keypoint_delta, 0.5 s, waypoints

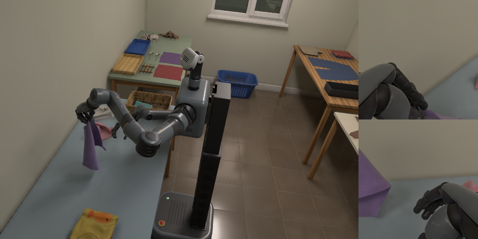R -275 1171 1450, -10 66 -75, -99 1 15, 52, tips 17 12 124, 27 81 125, 6 81 124, -16 81 121. L -403 911 1262, 5 98 18, 97 0 -25, 0, tips 14 -35 123, 24 -49 125, 6 -50 125, -13 -47 121. Base. Camera 2098, 5 57 82, 100 -9 0

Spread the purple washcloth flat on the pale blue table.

R500500500505500499496500501t499500500i500500500m500500500r500500500 L500500500504500499496500501t507470487i498519491m500509495r499500500 B501500500
